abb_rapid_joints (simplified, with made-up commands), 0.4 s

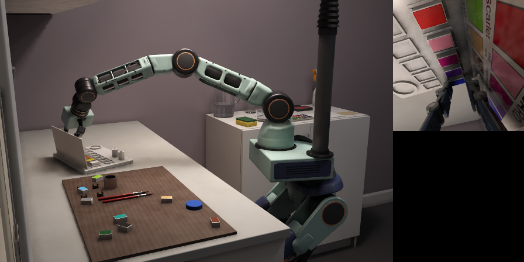R joints 11 60 18 51 -54 57 -100, 787 -179 46, 33 -49 -81, 85 52 3, 29. Torso joints 227. Base. Camera 534 1446 482, -14 -96 -24, -99 15 -1
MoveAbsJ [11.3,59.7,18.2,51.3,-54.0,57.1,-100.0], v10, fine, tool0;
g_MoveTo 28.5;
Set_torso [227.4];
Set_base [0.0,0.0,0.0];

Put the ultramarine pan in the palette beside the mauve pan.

MoveAbsJ [11.4,59.8,18.4,50.8,-53.8,57.4,-100.4], v10, fine, tool0;
g_MoveTo 38.8;
Set_base [-0.1,0.1,0.0];
